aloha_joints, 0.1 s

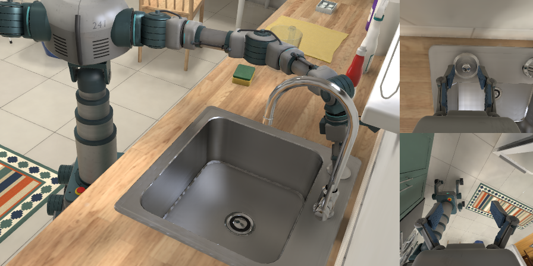R joints 118 59 -96 112 -75 98 -126, 442 -277 267, 0 0 -100, 0 -100 0, 96. L joints 109 75 -97 50 78 -82 37, 469 773 212, 14 27 -95, 88 -48 0, 50. Torso joints 278. Base. Camera 1397 311 999, -79 6 -61, 1 100 8
[1.903, 1.301, -1.699, 0.881, 1.368, -1.437, 0.652, 0.52, 2.051, 1.038, -1.667, 1.963, -1.307, 1.709, -2.207, 1.00, 0.278, 0.000, 0.000, 0.000]

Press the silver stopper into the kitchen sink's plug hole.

[1.926, 1.294, -1.774, 0.866, 1.405, -1.394, 0.651, 0.52, 2.052, 1.039, -1.667, 1.963, -1.306, 1.710, -2.208, 1.00, 0.278, 0.000, 0.000, 0.000]
